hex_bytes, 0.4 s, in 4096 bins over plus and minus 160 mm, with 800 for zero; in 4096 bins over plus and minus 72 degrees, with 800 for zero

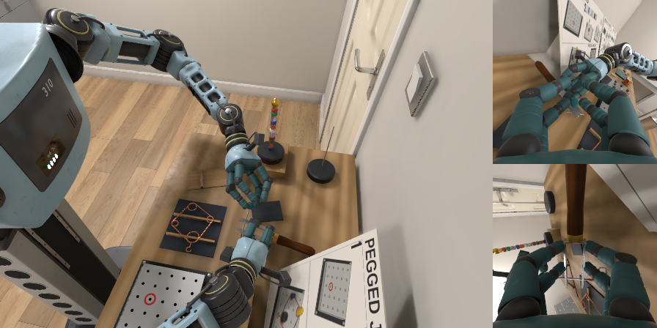R 39 641 337, 32 50 81, -19 87 -46, 24, tips 19 -20 130, 19 20 130, -19 20 130, -19 -21 130. L 20 576 392, 26 24 -93, -82 -45 -35, 12, tips 18 15 131, 19 -13 130, -19 -14 130, -19 14 131. Base. Camera 699, 0 76 65, 100 -1 0

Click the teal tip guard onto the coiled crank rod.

8018107FE800800800E9F80080080080080080080080080080080080082F8017E4800800800D5180080E8008007F18018007F3806800815807800800800
